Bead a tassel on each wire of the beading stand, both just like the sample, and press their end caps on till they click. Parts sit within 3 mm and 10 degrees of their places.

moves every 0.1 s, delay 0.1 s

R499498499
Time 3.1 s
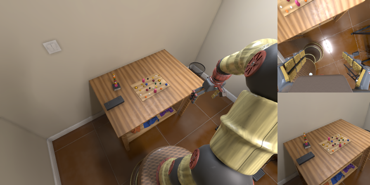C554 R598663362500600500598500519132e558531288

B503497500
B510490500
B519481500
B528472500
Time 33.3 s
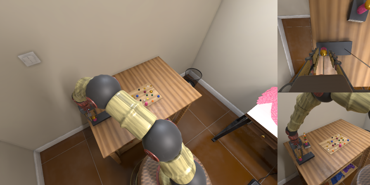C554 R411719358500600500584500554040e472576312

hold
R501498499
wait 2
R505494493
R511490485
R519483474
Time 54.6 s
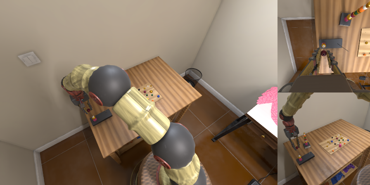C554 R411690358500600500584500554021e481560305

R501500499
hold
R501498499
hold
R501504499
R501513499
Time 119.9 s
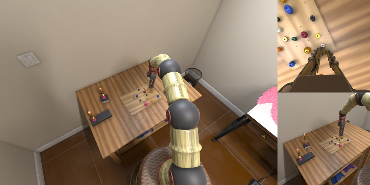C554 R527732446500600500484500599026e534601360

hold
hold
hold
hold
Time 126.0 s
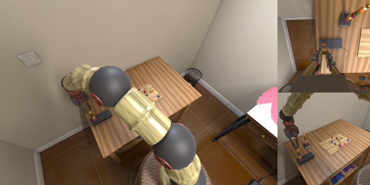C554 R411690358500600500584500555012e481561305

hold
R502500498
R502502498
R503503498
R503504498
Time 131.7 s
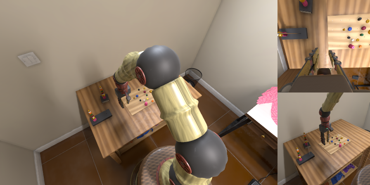C554 R475697375499600499584501555038e511550311

R546519521
R546520522
R545521522
R544521522
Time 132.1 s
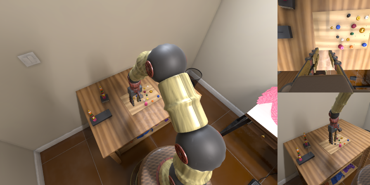C554 R496707385500600499584501555038e519556322

R542521520
R538521518
R530520515
R522518511
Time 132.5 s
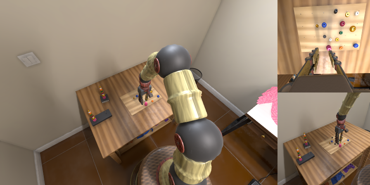C554 R510715392500600499584501555038e524561329

R512514506
R504510501
R501504499
R501501499
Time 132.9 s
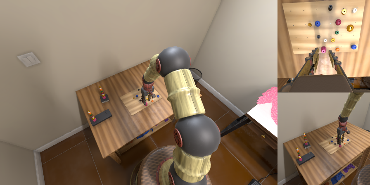C554 R514721394500600500584500555038e527566333

hold
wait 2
R500499499
R500500499
R501502500
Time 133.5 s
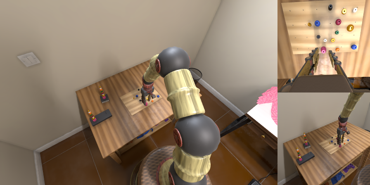C554 R514722394500600500584500555038e526567334

R501504500
R501504500
R501504500
R501504499
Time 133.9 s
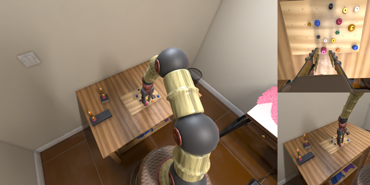C554 R514724395500600500584500555038e526568335

R501504499
R501504499
R501504499
R501505499
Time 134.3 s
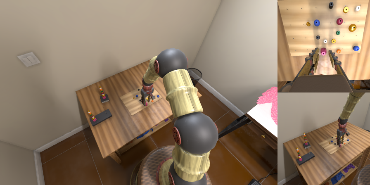C554 R514726395500600500584500555038e526570336

R501503499
R501502499
hold
hold
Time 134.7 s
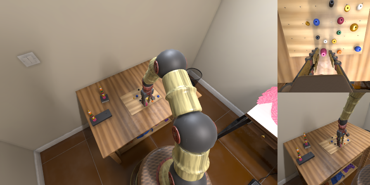C554 R514728395500600500584500555038e526571337

R501498499500500500480
hold
hold
hold
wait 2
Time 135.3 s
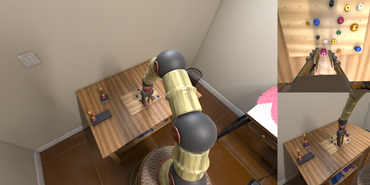C554 R514728395500600500584500555031e526571337

hold
hold
hold
R501498499500500500492
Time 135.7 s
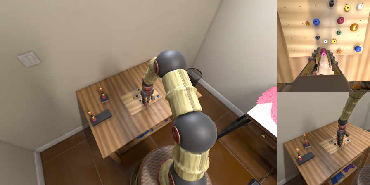C554 R514728395500600500584500555023e526571337

hold
hold
hold
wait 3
R499492499
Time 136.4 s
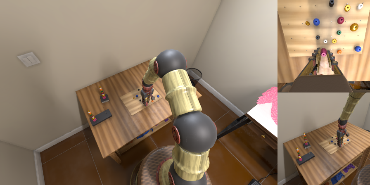C554 R514728395500600500584500555023e526571337

R495484498
R484474494
R472470490
R463467489
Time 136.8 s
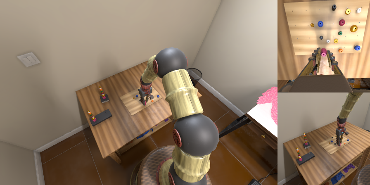C554 R507719393500600500584499555023e523565332

R458468487
R456469487
R456470487
R457470487
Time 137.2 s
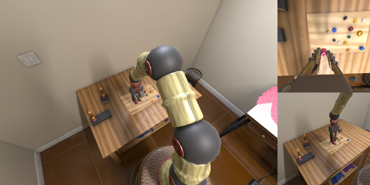C554 R492708388501600500584499555023e517559325

R456470486
R455472486
R454473486
R454474486
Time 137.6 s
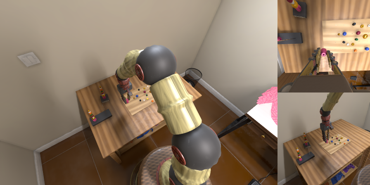C554 R473697383501600500584499555023e510554318

R454474486
R454475486
R453477486
R454480486
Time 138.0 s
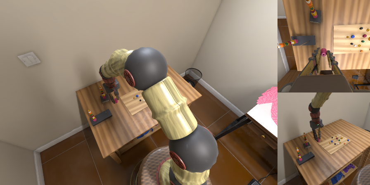C554 R451686377501600500584499555023e502551311

R457484486
R464490488
R472494491
R482500494
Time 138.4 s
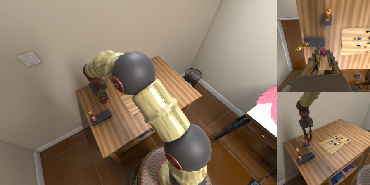C554 R436682372501600500584499555023e496552309

R490501497
R496501498
R499500498
R501500499
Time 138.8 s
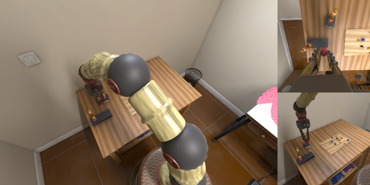C554 R432683371500600500584500555023e493554309

hold
hold
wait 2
R502499499
R502501499
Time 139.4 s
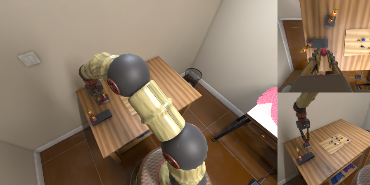C554 R432683371500600500584500555023e493554309

R502503499
R502504499
R502504499
R501504499
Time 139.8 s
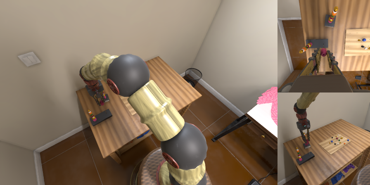C554 R432685371500600500584500555023e493555309

R501504499
hold
hold
R501498499
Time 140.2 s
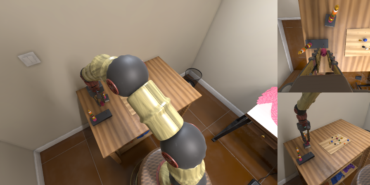C554 R432687371500600500584500555023e492556310

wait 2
R501504499
R501513499
R502524499
R501531500
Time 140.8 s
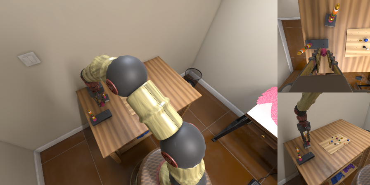C554 R432691371501600500584500555023e490559312

R501535500
R501536499
R502536499
R502536499
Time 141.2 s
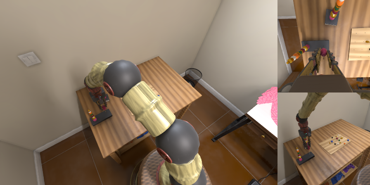C554 R432707371501600499584500555023e486567316

R501532500
R501529499
R501522499
R501514499501500501512
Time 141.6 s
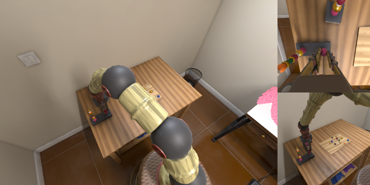C554 R432719371501600500584500555023e483573319

R501505500
hold
hold
hold
